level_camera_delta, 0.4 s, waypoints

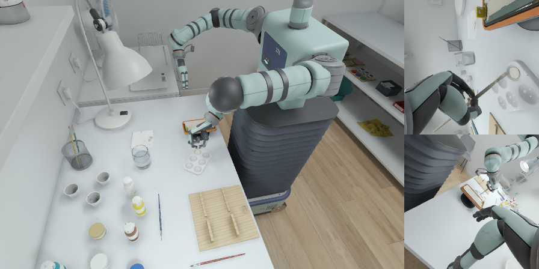R -71 630 948, 0 100 0, 22 0 -98, 81, tips 13 -16 101, 18 94 102, 3 95 103. L 6 670 540, 3 71 -70, 100 0 4, 0, tips 15 -30 90, 16 -45 91, 5 -38 54. Base. Camera 756, 3 73 68, 100 -4 0

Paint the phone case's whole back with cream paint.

R500500499500500500500t500500500i500501500m500500500 L499526494500500500500t500497499i501503498m500500500
